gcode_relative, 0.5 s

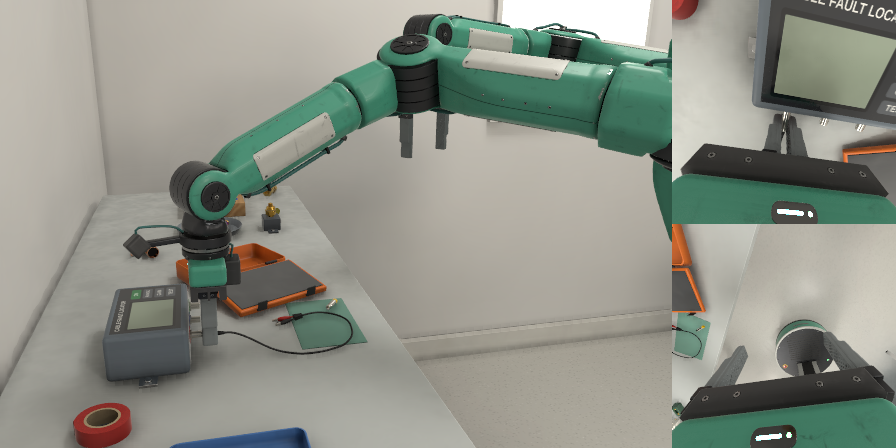R 571 103 236, 0 0 -100, 0 -100 0, 110. L 578 633 39, 1 1 -100, 80 -59 0, 8. Camera -86 1134 441, 62 -73 -28, -76 -65 0

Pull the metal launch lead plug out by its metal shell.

T1 G91 G1 X-0.4 Y-0.6 Z0.2
T2 G91 G1 X-22.3 Y-34.6 Z29.6 A0.1 B-0.2 C-1.5 S0.0
